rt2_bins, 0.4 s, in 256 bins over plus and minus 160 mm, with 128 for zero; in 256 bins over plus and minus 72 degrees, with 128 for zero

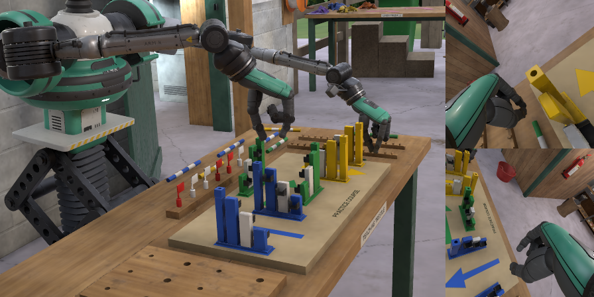R 641 -161 1030, 0 0 -100, 77 64 0, 12, tips 15 28 124, 15 66 125, 6 43 74, -10 40 66, -21 39 60. L 693 364 846, 0 0 -100, -100 3 0, 0, tips 14 -41 123, 17 -52 126, 6 -44 68, -10 -41 61, -22 -40 55. Base. Camera 1110 -1154 1345, -48 82 -30, 87 49 -6

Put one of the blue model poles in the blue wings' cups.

0 128 128 128 128 128 128 224 128 128 128 128 128 128 128 128 128 128 128 128 128 128 128 127 128 116 128 128 128 255 128 128 128 128 128 128 128 128 128 128 128 128 128 128 128 128 128 128
